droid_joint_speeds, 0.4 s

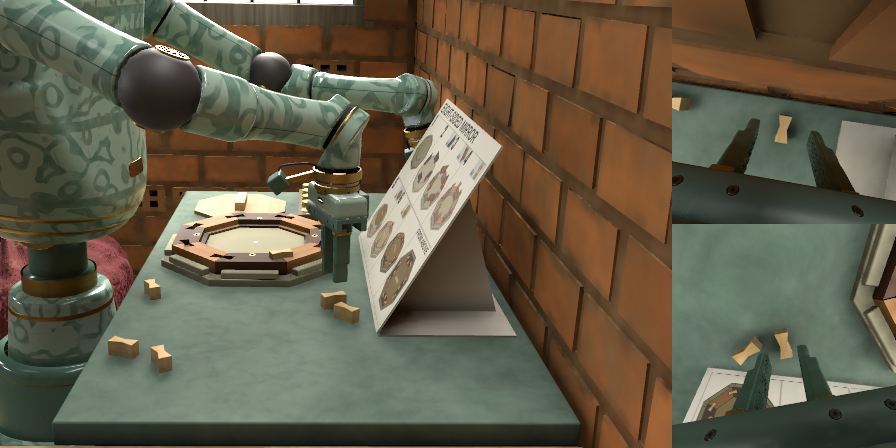R joints 76 30 -92 84 102 -92 54, 500 -160 879, -1 0 -100, -48 87 1, 31. L joints 60 16 -40 47 58 -86 45, 664 266 878, 32 4 -95, 7 -100 -2, 54. Torso joints 376. Base. Camera 611 -1245 1284, -10 95 -29, 99 11 2

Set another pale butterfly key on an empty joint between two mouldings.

[-0.03, -0.01, 0.00, -0.02, -0.06, 0.04, 0.00, 0.72, 0.00, 0.00, 0.00, 0.00, 0.00, 0.00, 0.00, 0.51, 0.000, 0.000, 0.000, 0.000]
